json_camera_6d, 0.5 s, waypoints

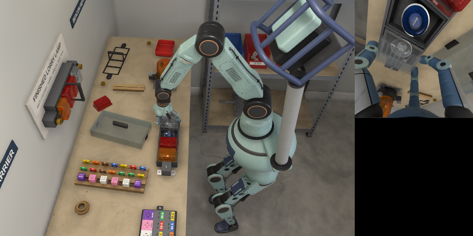R -74 9 1642, -4 54 84, -100 -6 -1, 66, tips 0 -84 144, 16 11 147, -15 11 147. Base. Camera 1323, 0 -65 -76
{"arm": {"position": [-0.074, 0.009, 1.642], "rotation": [-0.044, 0.838, -0.543, -0.998, -0.061, -0.014], "gripper": 0.066, "thumb": [0.000, -0.084, 0.144], "index": [0.016, 0.011, 0.147], "middle": [-0.015, 0.011, 0.147]}, "base": [0.000, 0.000, 0.000]}

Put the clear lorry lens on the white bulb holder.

{"arm": {"position": [-0.072, 0.014, 1.646], "rotation": [-0.040, 0.819, -0.572, -0.999, -0.044, 0.007], "gripper": 0.051, "thumb": [0.000, -0.069, 0.148], "index": [0.011, 0.002, 0.143], "middle": [-0.010, 0.001, 0.143]}, "base": [0.000, 0.000, 0.000]}
